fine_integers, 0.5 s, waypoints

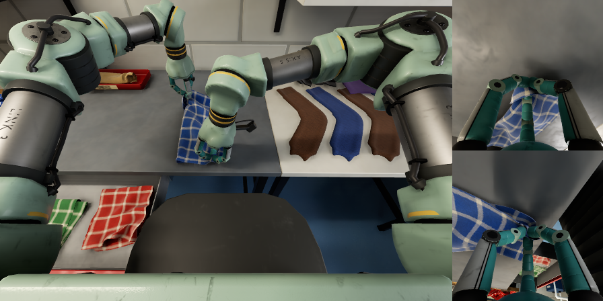R 394 42 801, 1 21 -98, -98 21 3, 3, tips 0 -11 144, 8 3 142, -8 5 142. L 670 153 826, 10 2 -99, 87 -49 8, 0, tips 0 9 143, 6 1 141, -6 -4 142. Base. Head 0 52. Camera 102 1 1201, 62 0 -79, 0 -100 0
39426,4157,80066,-18711,23358,2317,291,0,-1064,14366,818,257,14227,-759,513,14243,66997,15294,82603,26758,15643,1492,0,0,871,14287,597,96,14091,-633,-436,14158,0,0,0,-6,9017

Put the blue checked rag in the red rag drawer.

39457,4134,80068,-18713,23366,2317,1752,0,894,13069,-1756,-999,12160,1696,-941,12195,67784,15236,81904,26802,15654,1457,1807,0,-1016,13051,-1654,957,12326,1757,963,12224,-8,-3,0,4,8997
